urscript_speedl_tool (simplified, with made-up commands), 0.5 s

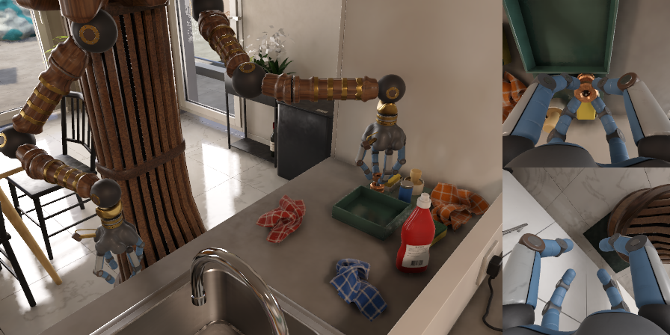R -420 907 1012, 0 100 0, 60 0 80, 70, tips 0 -45 179, 45 0 179, 0 45 179, -45 0 179. L 388 685 1185, 0 100 0, -100 0 -3, 36, tips 0 28 178, 28 0 178, 0 -27 178, -27 0 179. Base. Camera 1686, -1 48 88, 100 3 0

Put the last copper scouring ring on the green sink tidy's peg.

right: speedl(in_tool([0.000, 0.000, 0.000, 0.00, 0.00, 0.00]), a=5)
right: rq_move(164)
right: set_thumb([0.000, 0.000, 0.000])
right: set_index([0.000, 0.000, 0.000])
right: set_middle([0.000, 0.000, 0.000])
right: set_ring([0.000, 0.000, 0.000])
left: speedl(in_tool([-0.001, 0.001, 0.028, 0.00, 0.00, 0.00]), a=5)
left: rq_move(228)
left: set_thumb([0.000, 0.000, 0.000])
left: set_index([0.000, 0.000, 0.000])
left: set_middle([0.000, 0.000, 0.000])
left: set_ring([0.000, 0.000, 0.000])
set_base([0.000, 0.000, 0.000])
